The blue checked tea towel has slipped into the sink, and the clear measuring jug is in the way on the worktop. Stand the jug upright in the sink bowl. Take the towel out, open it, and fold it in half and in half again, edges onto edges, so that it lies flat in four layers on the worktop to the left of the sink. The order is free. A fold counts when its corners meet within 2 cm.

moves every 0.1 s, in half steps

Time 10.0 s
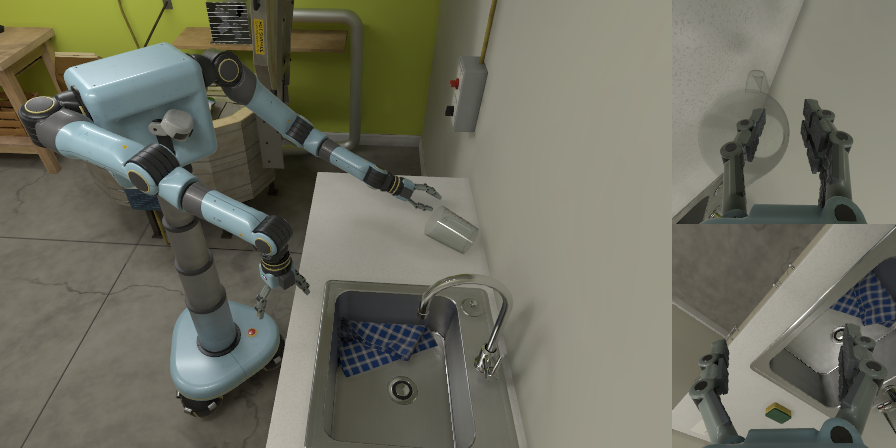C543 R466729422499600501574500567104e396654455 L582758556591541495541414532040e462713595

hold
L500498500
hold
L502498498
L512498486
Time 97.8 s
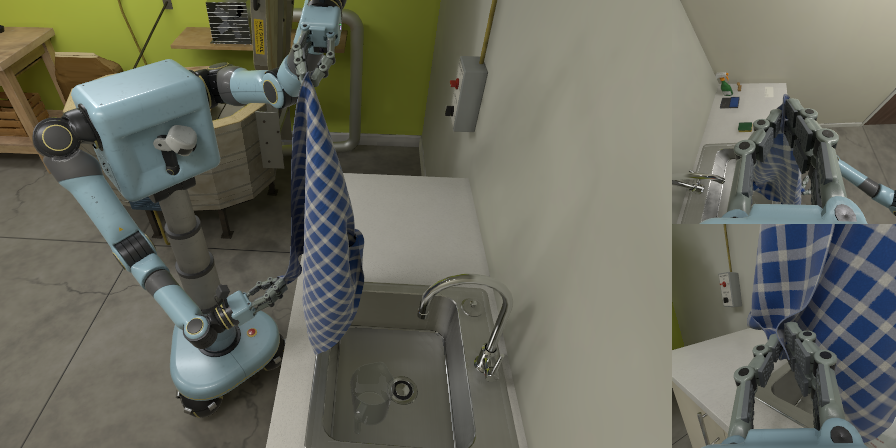C543 R463730438583478552553499415002e360729463 L489588433488541409401500514002e466633514

hold
hold
hold
hold
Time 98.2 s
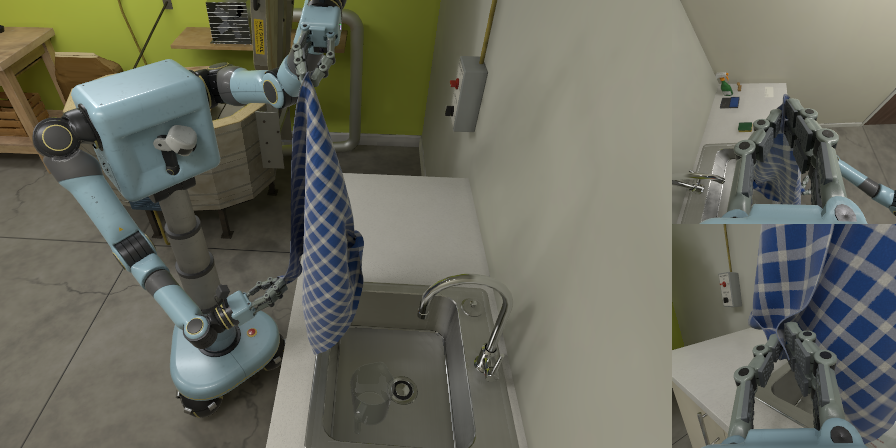C543 R463730438583478552553499415002e360729463 L489588433488541409401500514002e466633514

hold
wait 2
R492490501497500504500 L514498514500498500500
R486482502497500506500 L530498529
R486476502497500508500 L541498540500498500500
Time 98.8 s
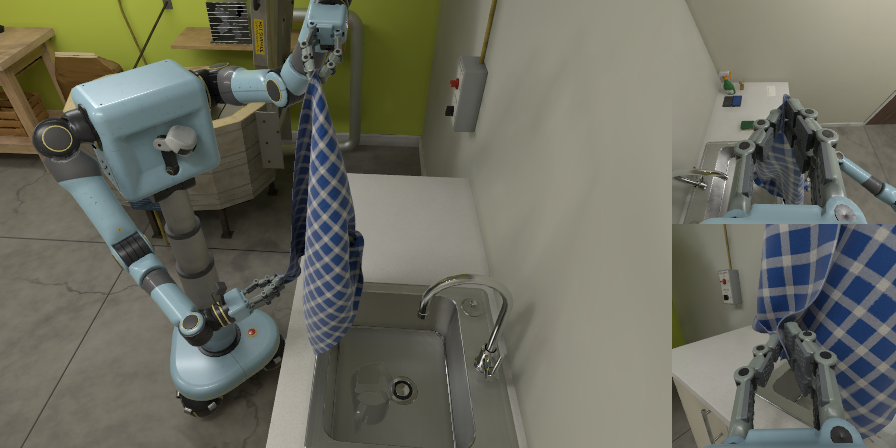C543 R461727438583481552553499415002e358731464 L493588436489541409401500513002e468633516

R486474502495500507500 L544500543502496500500
R484472500495500507500 L548500543502494500500
R482470499495500509500 L550500546
R482468499495498509500 L553500552500496500500
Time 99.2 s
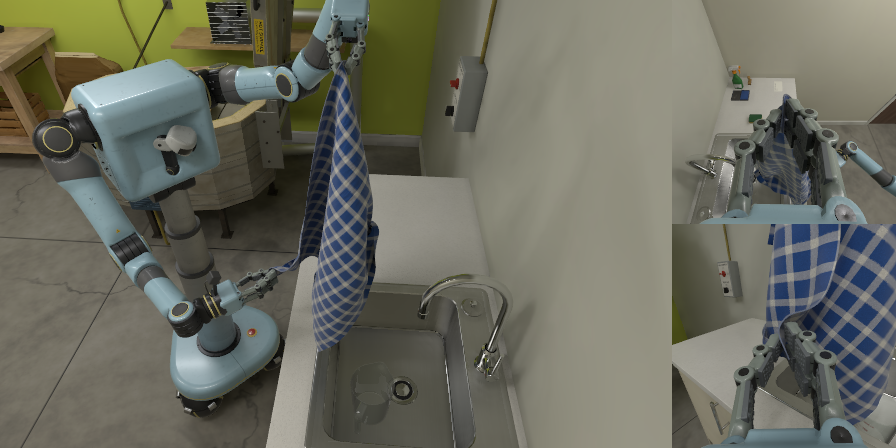C543 R458721438584490553553500415002e355733465 L504588446491541409400500510002e473632522

R484464500495498509500 L559500555500494500500
R486460500493500509500 L562500558498494500500
R490458501493500509500 L562500558496494499500
R494456501495498509500 L566502560496492499500
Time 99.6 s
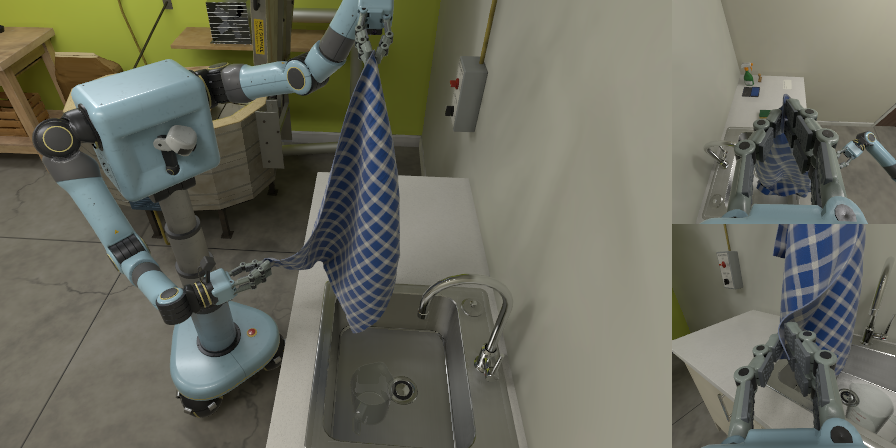C543 R455713438585499553553499415002e354732464 L518589458495540408400500505002e479631530

R498454502495498509500 L567506564498492500500
R500454500492498511500 L569512571498494500500
R500450500492498511500 L568518575498494500500
R502448500492498511500 L567526578500494500500
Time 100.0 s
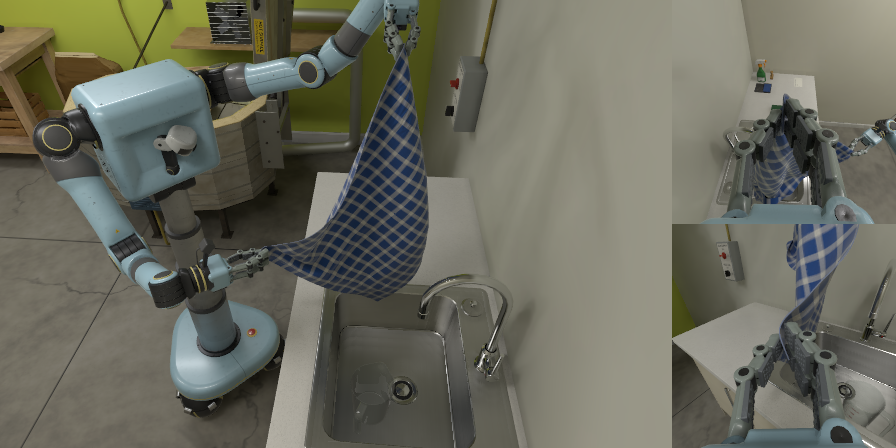C543 R455703438583509555555499416002e358729461 L533592474500538408400500501002e484632540

R502446498493498509500 L565532582500494500500
R503444496493498509500 L563536584
R503444496493498509500 L560540586502496500500
R503444496492498511500 L556544585502496500500
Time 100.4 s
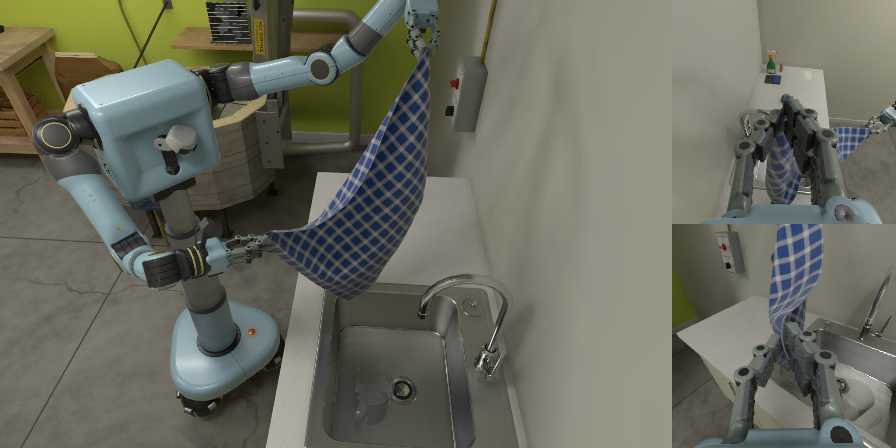C543 R456691437581518555556499417002e363723456 L547601492502539408400500497002e489635552

R503444496492498511500 L553546582502496498500
R505444497493498509500 L549548578502496498500
R507444495493498509500 L546548575500496500500
R513444492495498509500 L542552573502496500500
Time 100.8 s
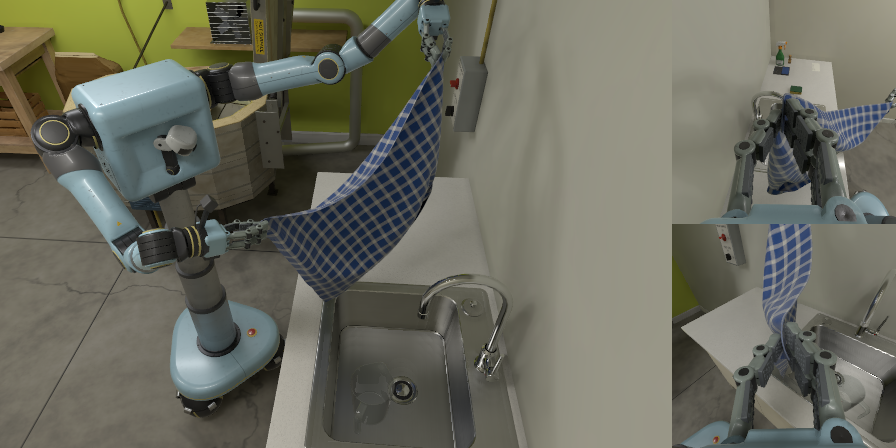C543 R458679436579528555558499419002e370714450 L558612509505539408400501495002e493639563

R522444489495498509500 L536558572504498501500
R530444488493498509500 L532562571504498501500
R534446487493498509500 L528566569506500501500
R536450487493498507500 L523566566506500501500
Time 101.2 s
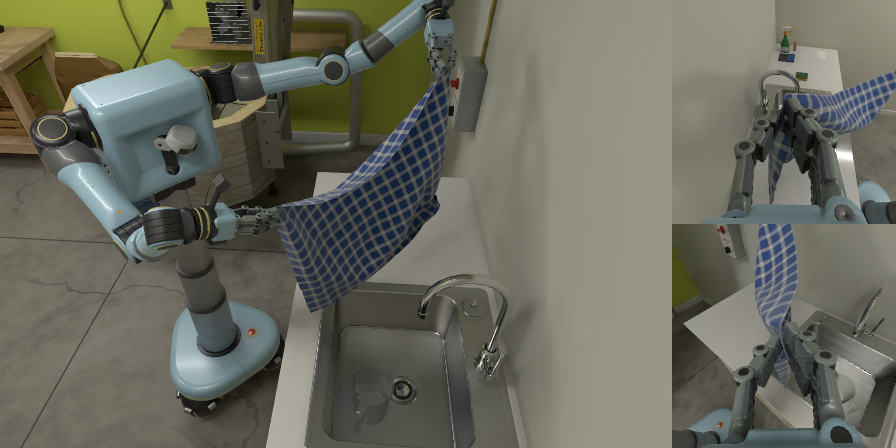C543 R465667433575536556560499420002e378699444 L565626524505542409400500494002e495644572

R537452485493500507500 L517564563506500503500
R537458485493500507500 L513560561506500503500
R536462487493500507500 L510556556506500501500
R534468487493500505500 L506554553506502501500
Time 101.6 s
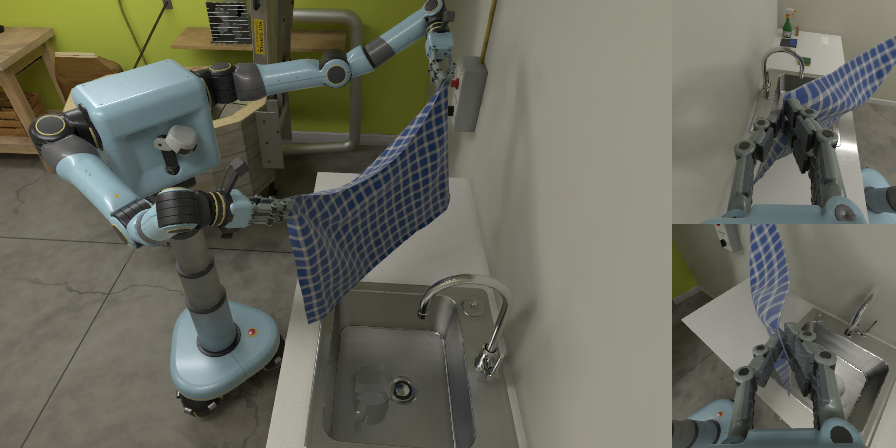C543 R473658430572543555561499421002e384683441 L568639537505546411400500494002e495650580

R534472487493500505500 L503548551506502501500
R535476485495500505500 L499544546506502503500
R532480486495500505500 L498540544506502503500
R530482488495500505500 L496536540506502501500
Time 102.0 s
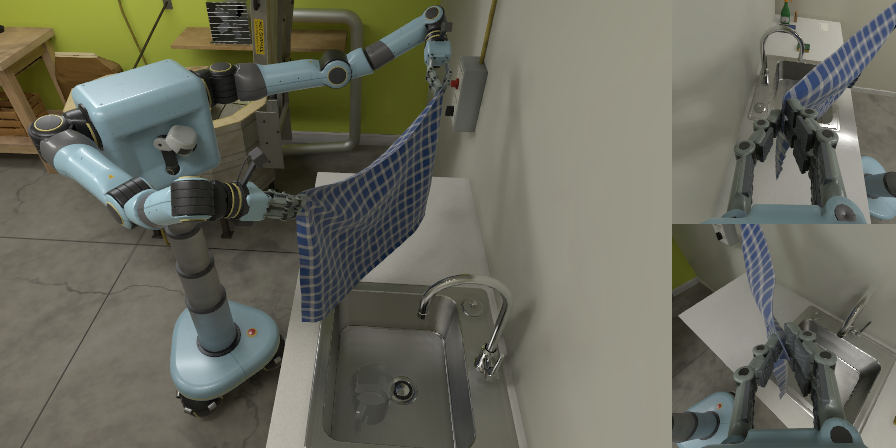C543 R481654427569548555563499422002e387666440 L569649547503549413400498496002e495653586

R528486490493500503500 L495530534506502501500
R517492494 L495518521
R505496497498502500500
hold
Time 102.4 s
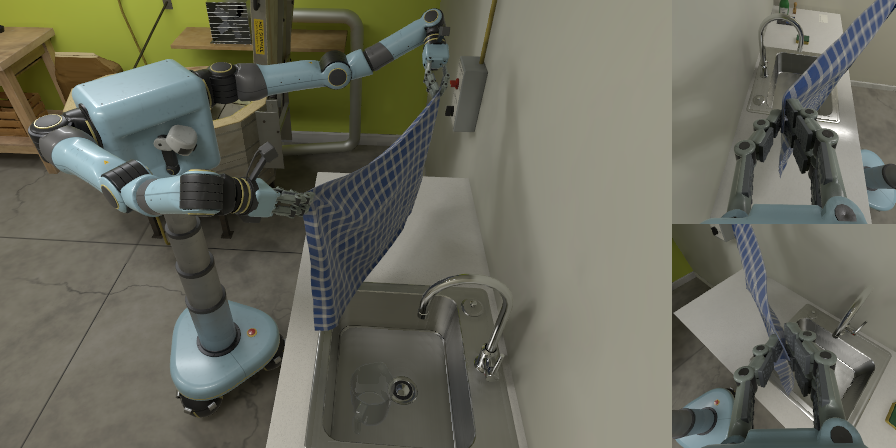C543 R484652426568550553563497422002e387655441 L568652551502551414400498497002e495655588

hold
hold
hold
hold
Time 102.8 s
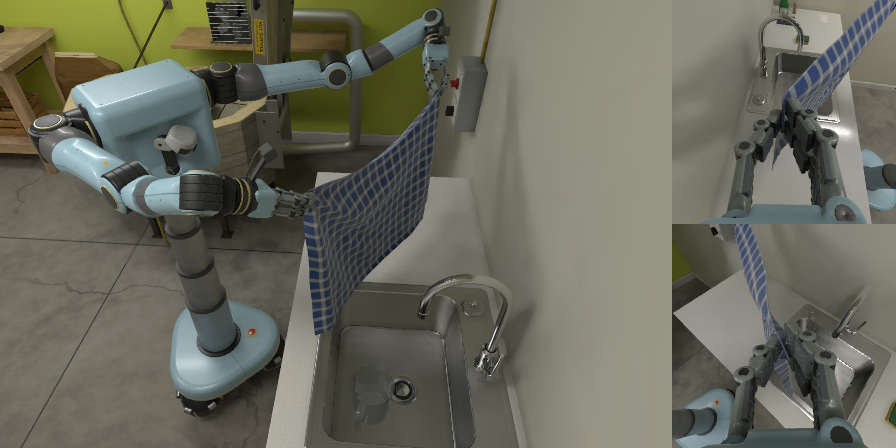C543 R484652426568550553563497422002e387655441 L568652551502551414400498497002e495655588

hold
hold
hold
hold
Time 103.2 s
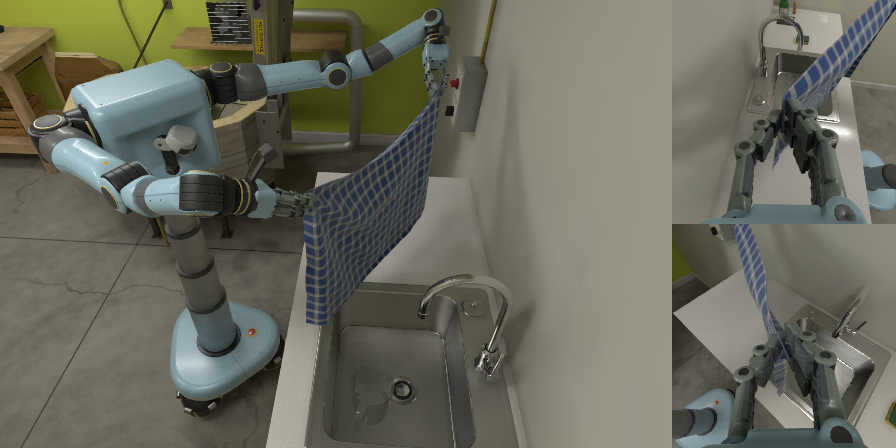C543 R484652426568550553563497422002e387655441 L568652551502551414400498497002e495655588

hold
hold
hold
hold
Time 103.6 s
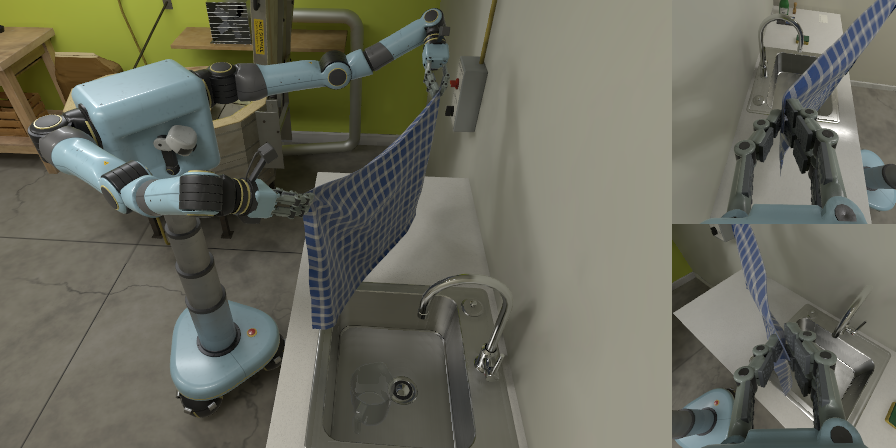C543 R484652426568550553562497422002e387655441 L568652551502551414400498497002e495655588

hold
hold
hold
hold
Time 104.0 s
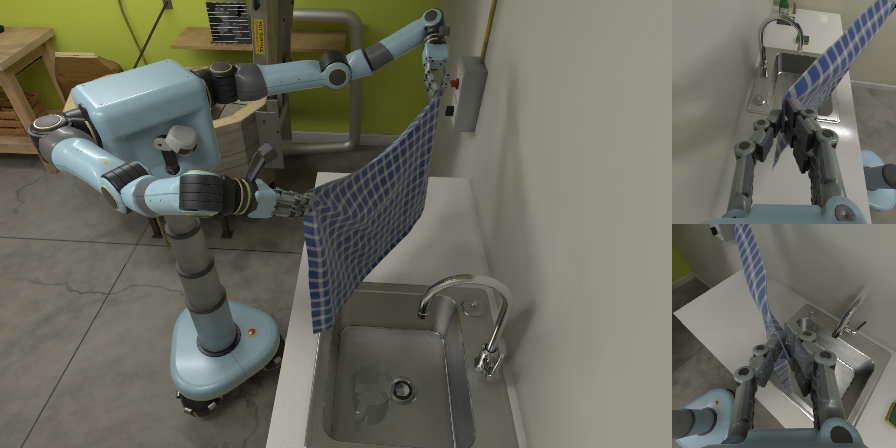C543 R484652426568550553562497422002e387655441 L568652551502551414400498497002e495655588

hold
hold
hold
hold
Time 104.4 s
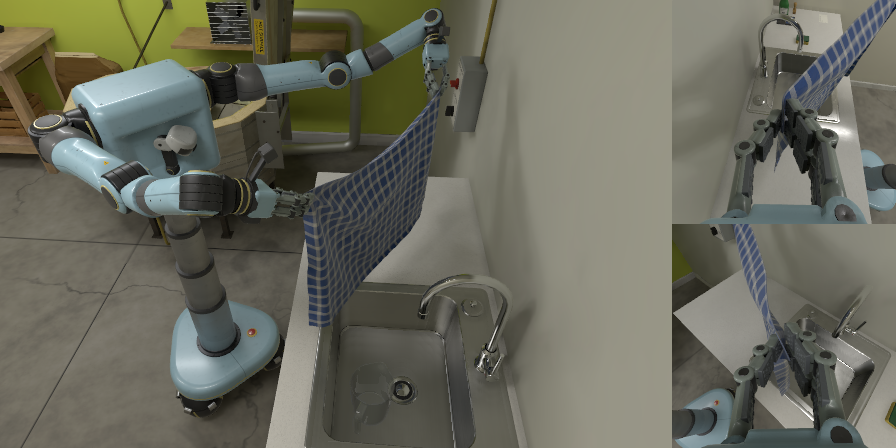C543 R484652426568550553562497422002e387655441 L568652551502551414400498497002e495655588

hold
hold
hold
hold
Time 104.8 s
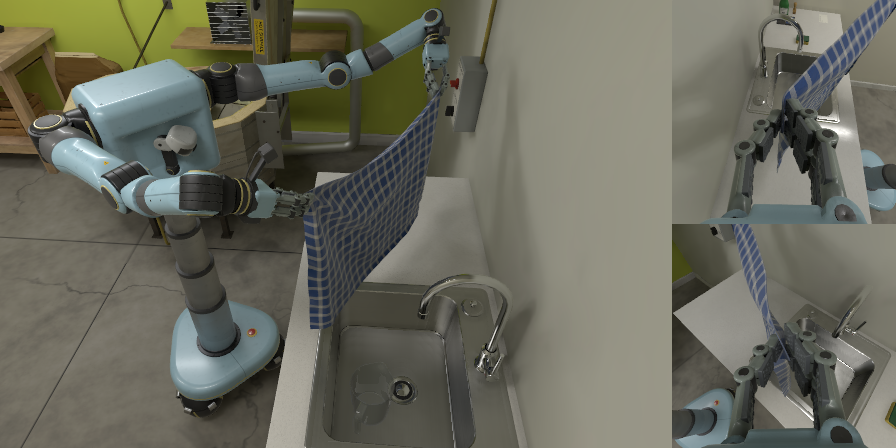C543 R484652426568550553562497422002e387655441 L568652551502551414400498497002e495655588

hold
hold
hold
hold
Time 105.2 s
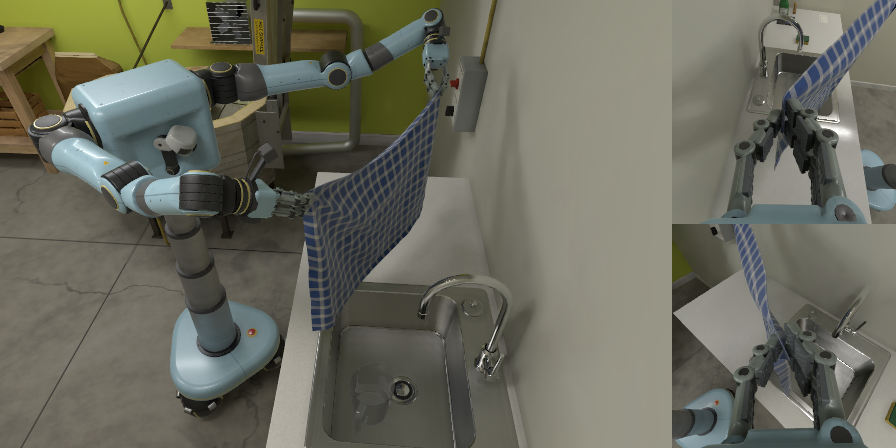C543 R484652426568550553563497422002e387655441 L568652551502551414400498497002e495655588

hold
hold
hold
hold
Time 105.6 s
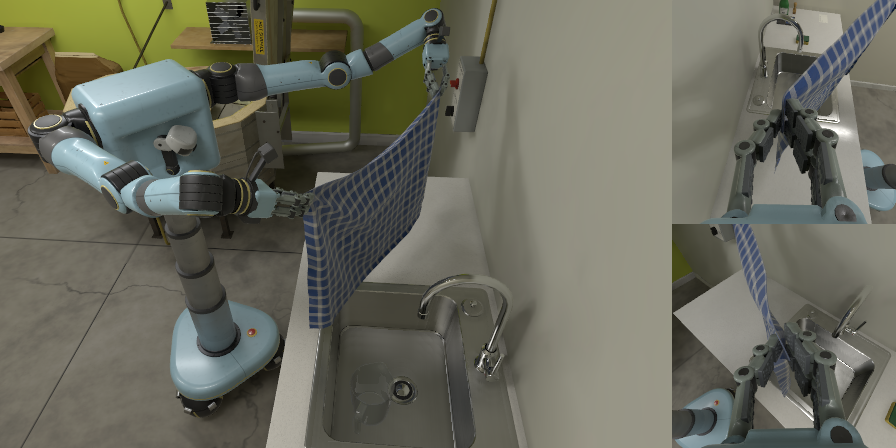C543 R484652426568550553563497422002e387655441 L568652551502551414400498497002e495655588

hold
hold
hold
hold
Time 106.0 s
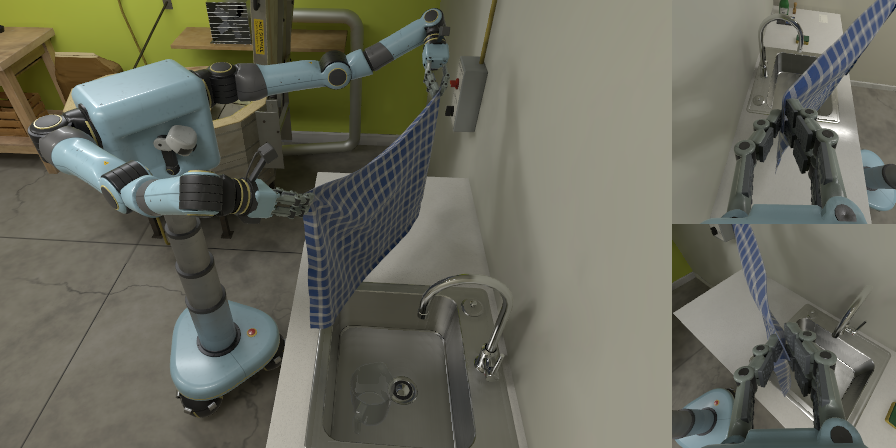C543 R484652426568550553563497422002e387655441 L568652551502551414400498497002e495655588

hold
hold
hold
hold
R500518502500498500500 L503518507498500498500
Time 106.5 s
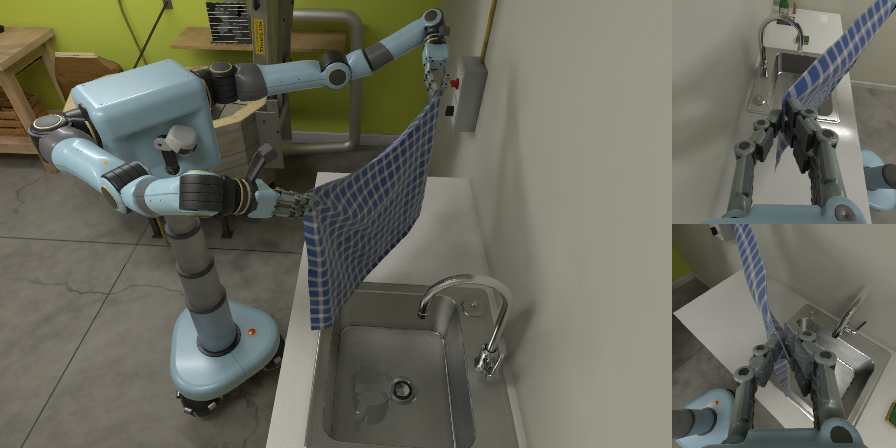C543 R484652426568550553563497422002e387655441 L568652551502551414400498497002e495655588

R502536502500496500500 L508536511497498495500
R504548503502496500500 L512548516497498495500
R503552505500494500500 L510552516499500496500
R502558502500494500500 L504558513499502496500
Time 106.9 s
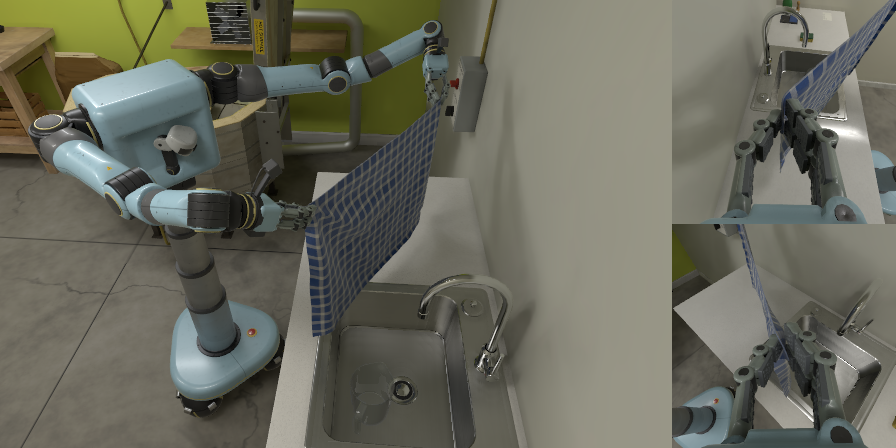C543 R485662427566550556565498424002e388660441 L571662553504549413400501496002e494662592

R498564502502494500500 L499564510499504496500
R493570503502494498500 L495570507499506496500
R491574505502492498500 L491574507499508496500
R478570513504492499500 L479570517500512498500
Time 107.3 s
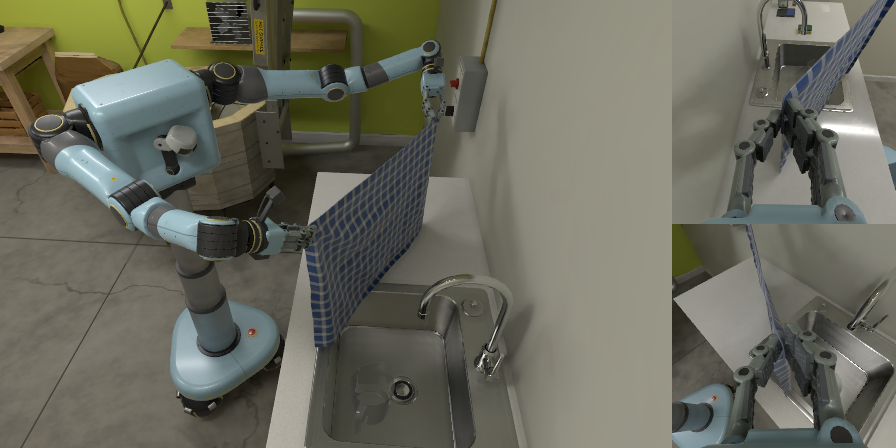C543 R484677427564549560569498428002e387669441 L570677554501548412400504501002e493670597

R462562523505492497500 L464562527500516498500
R446560535507490497500 L448556537500520500500
R437558543508488497500 L437556543502524502500
R437560543509488495500 L435560545503526505500
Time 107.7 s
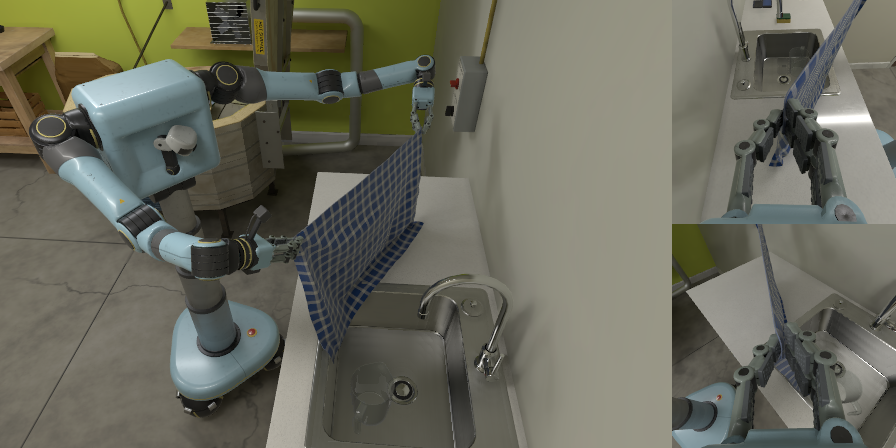C543 R474691434561545565573500432002e383693446 L560691561489549413401505515002e488677606

R437564541511488495500 L437562543501526504500
R437566541513488496500 L437562543501526504500
R437566541513488494500 L435564543501524506500
R437566541513488494500 L435566543501522506500
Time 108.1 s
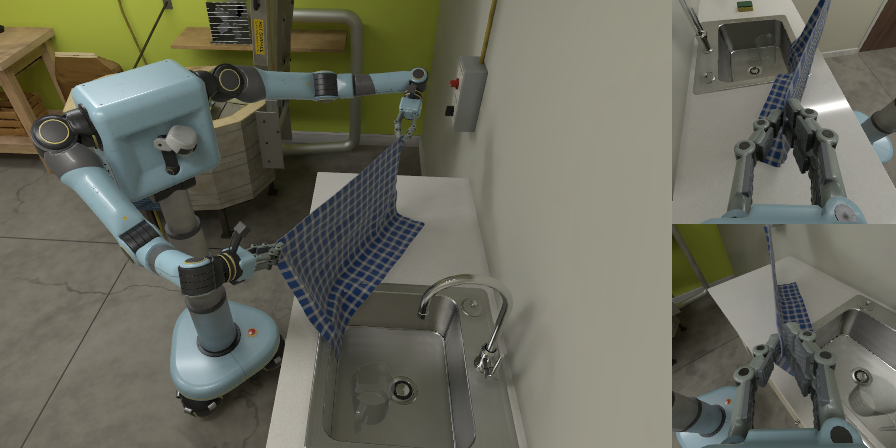C543 R461705443558536573578502438002e374712453 L548705570472549417406501533002e484681613

R439566542513488492500 L435566543501520506500
R442568540513488492500 L439566544499518506500
R442570538515488492500 L439568542499518506500
R444570534515490492500 L442568538497514506500
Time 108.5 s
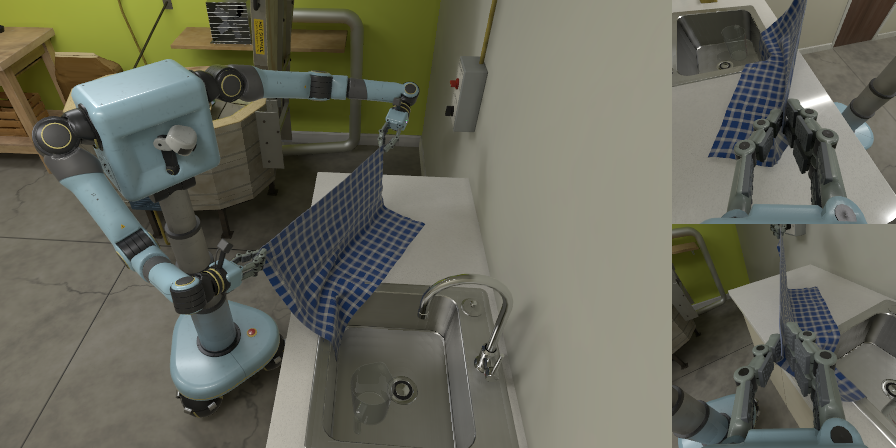C543 R448720452554525581583503444002e363726461 L535720579459547422411498545002e479683620

R446568535515490492500 L444566536497512506500
R446566535518490490500 L446564539497510504500
R449562533518490490500 L446562537495508503500
R451558531518492490500 L448556535495506505500
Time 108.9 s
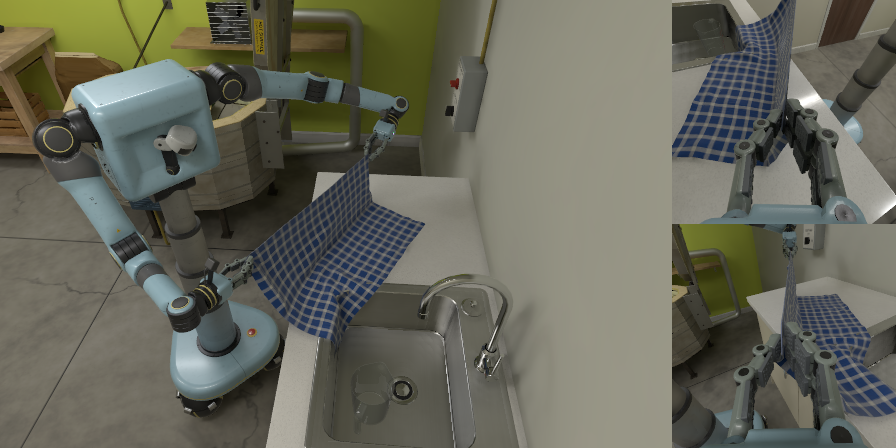C543 R437735460549511586587503450002e354734467 L524734587452543423414497551002e475687624

R453552530515492492500 L451550533495504505500
R453546530515494492500 L451544533495502503500
R453542530515494492500 L453540532495502503500
R456536528513496492500 L455534532495502503500
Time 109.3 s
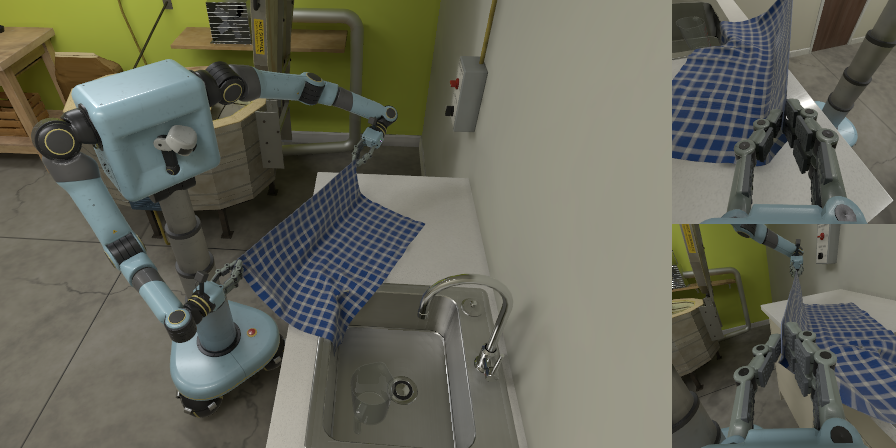C543 R427745467546497589589503454002e346739473 L513745594450538422415496553002e470690628

R460532525513500492500 L459530528493502503500
R464528523511502494500 L462526527494502501500
R467522519511502495500 L467522521496500501500
R480512511507500497500 L480512513
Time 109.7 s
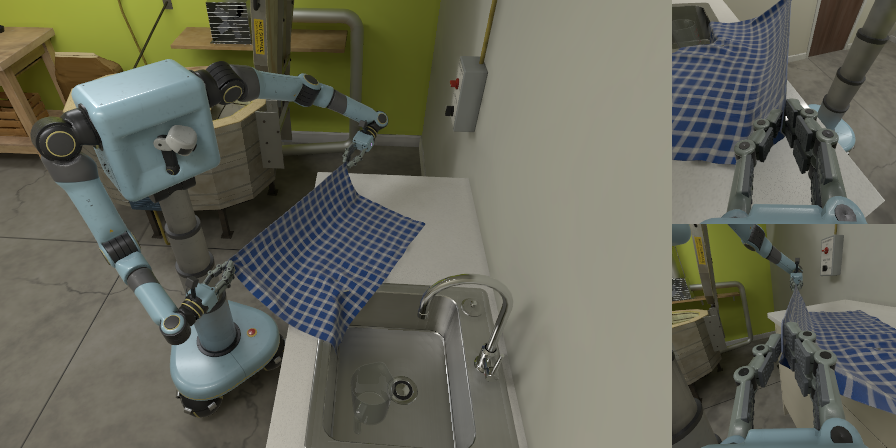C543 R419752472547487588588503453002e339742478 L505751599449534421415497553002e466693631

hold
hold
hold
hold
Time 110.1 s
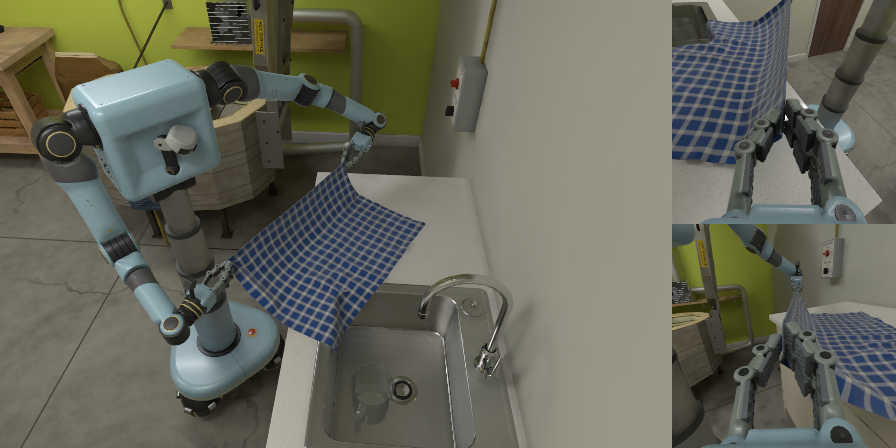C543 R418752473546486588589503454002e339742479 L505752600449534421415497553002e466693631

R498498498
hold
hold
R493492503498498502500 L495494503498500500500
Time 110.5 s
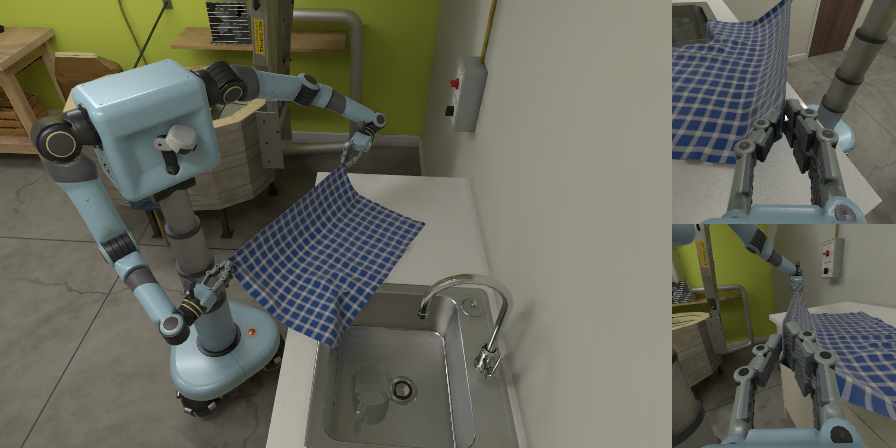C543 R418752473546486588589503454002e339742479 L504751600449534421415497553002e466693631

R484484510494496501500 L487490504496500501500
R478476515492496501500 L483486508495502503500
R475472517492498503500 L483484508493504503500
R475468517493500503500 L483480506493506503500
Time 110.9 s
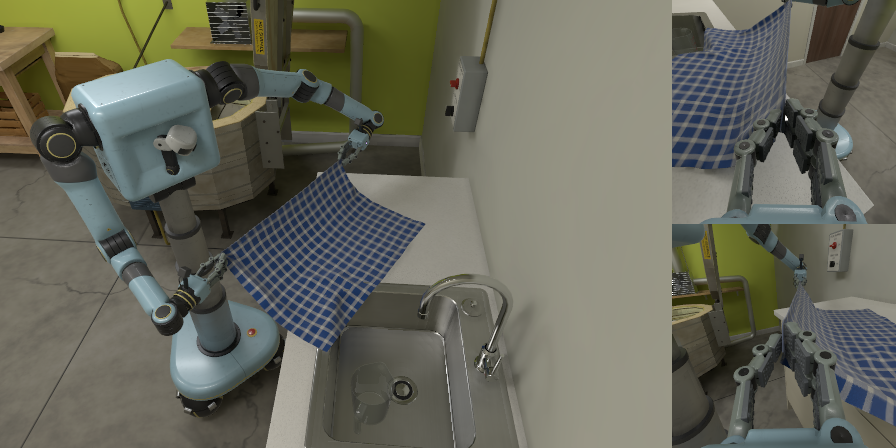C543 R413747476545493589589502455002e335743483 L501749601447529420416498555002e465690634

R478466515494500501500 L483476506493506505500
R480464513494502501500 L487474506493504503500
R482464512493504503500 L489474505493504503500
R484468510493506503500 L492476503495504503500
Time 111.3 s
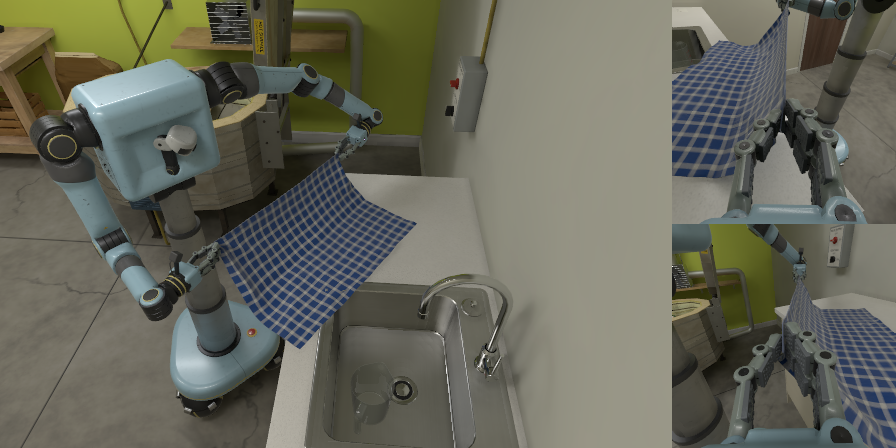C543 R409740479548499588588501452002e329745487 L498744602444524421418498558002e465686635

R489474506494506501500 L494480501496502501500
R493484503 L496488501
hold
R500498498500500500500 L500498500
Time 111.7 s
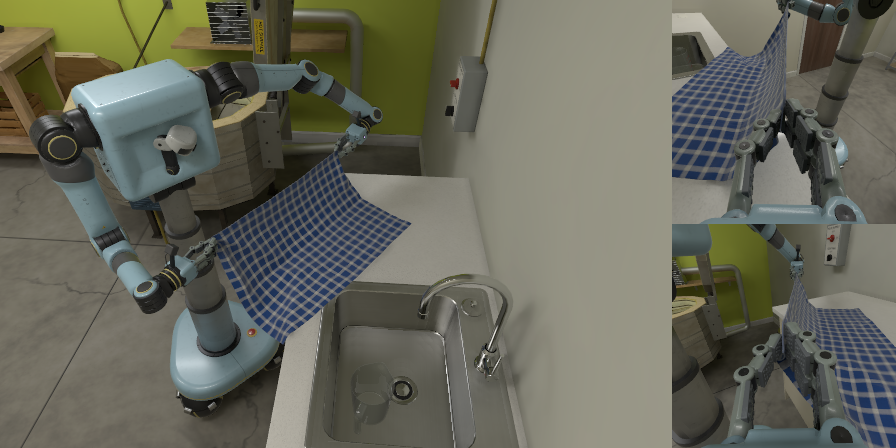C543 R408737480550501587587501450002e327745489 L498742602443523421418499558002e466682636

hold
hold
hold
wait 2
R511490492500498500500 L514494490502500498500
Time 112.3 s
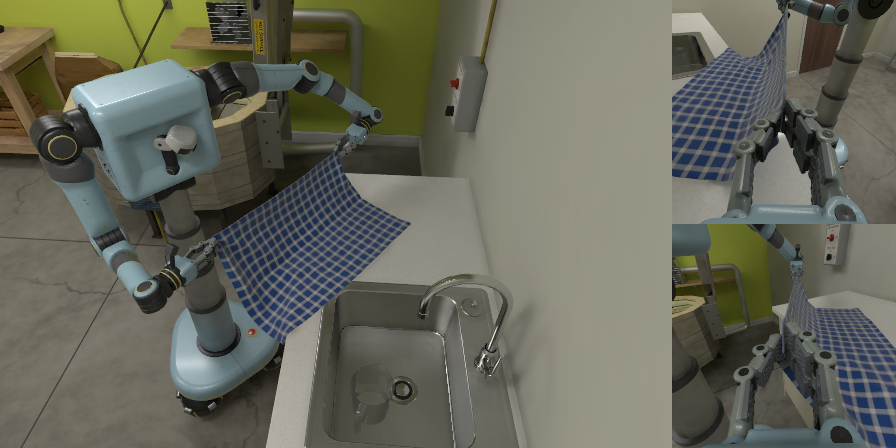C543 R408737480550501587587500450002e327745489 L498742602443523421419499558002e466682636

R525478481502496500500 L527490480505500497500
R536472475502494500500 L538486473507500497500
R538468473500494502500 L542484472507500497500
R540462473 L545480470507500497500
